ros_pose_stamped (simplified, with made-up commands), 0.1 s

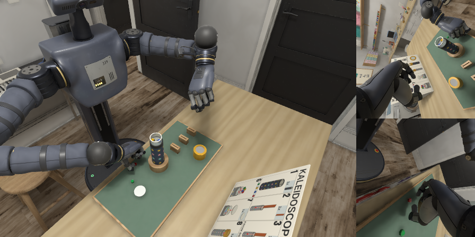R 448 -124 29, 31 17 -93, -49 87 0, 14, tips 17 27 106, 17 68 107, 6 44 74, -10 40 66, -21 39 60. L 602 81 276, 41 7 -91, -17 98 0, 10, tips 17 -29 107, 17 -65 108, 7 -43 74, -10 -40 66, -22 -39 59. Camera 869 -360 730, -47 54 -70, 75 66 1
right_pose: {position: {x: 0.4478, y: -0.1235, z: 0.0289}, orientation: {x: -0.250, y: 0.951, z: 0.046, w: 0.175}}
right_gripper: {position: 0.0140}
right_thumb: {thumb_x: 0.0168, thumb_y: 0.0265, thumb_z: 0.1061}
right_index: {index_x: 0.0172, index_y: 0.0676, index_z: 0.1073}
right_middle: {middle_x: 0.0063, middle_y: 0.0436, middle_z: 0.0744}
right_ring: {ring_x: -0.0097, ring_y: 0.0399, ring_z: 0.0662}
right_little: {little_x: -0.0215, little_y: 0.0391, little_z: 0.0597}
left_pose: {position: {x: 0.6023, y: 0.0806, z: 0.2759}, orientation: {x: -0.085, y: 0.973, z: 0.018, w: 0.213}}
left_gripper: {position: 0.0097}
left_thumb: {thumb_x: 0.0174, thumb_y: -0.0294, thumb_z: 0.1068}
left_index: {index_x: 0.0174, index_y: -0.0648, index_z: 0.1082}
left_middle: {middle_x: 0.0065, middle_y: -0.0434, middle_z: 0.0743}
left_ring: {ring_x: -0.0103, ring_y: -0.0397, ring_z: 0.0656}
left_little: {little_x: -0.0215, little_y: -0.0394, little_z: 0.0592}

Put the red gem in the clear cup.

right_pose: {position: {x: 0.4464, y: -0.1241, z: 0.0151}, orientation: {x: -0.250, y: 0.951, z: 0.046, w: 0.174}}
right_gripper: {position: 0.0141}
right_thumb: {thumb_x: 0.0166, thumb_y: 0.0273, thumb_z: 0.1054}
right_index: {index_x: 0.0167, index_y: 0.0676, index_z: 0.1072}
right_middle: {middle_x: 0.0063, middle_y: 0.0436, middle_z: 0.0745}
right_little: {little_x: -0.0212, little_y: 0.0394, little_z: 0.0596}
left_pose: {position: {x: 0.6022, y: 0.0804, z: 0.2760}, orientation: {x: -0.085, y: 0.973, z: 0.018, w: 0.213}}
left_thumb: {thumb_x: 0.0173, thumb_y: -0.0295, thumb_z: 0.1068}
left_index: {index_x: 0.0174, index_y: -0.0654, index_z: 0.1085}
left_middle: {middle_x: 0.0065, middle_y: -0.0436, middle_z: 0.0738}
left_ring: {ring_x: -0.0104, ring_y: -0.0398, ring_z: 0.0657}
left_little: {little_x: -0.0211, little_y: -0.0392, little_z: 0.0584}
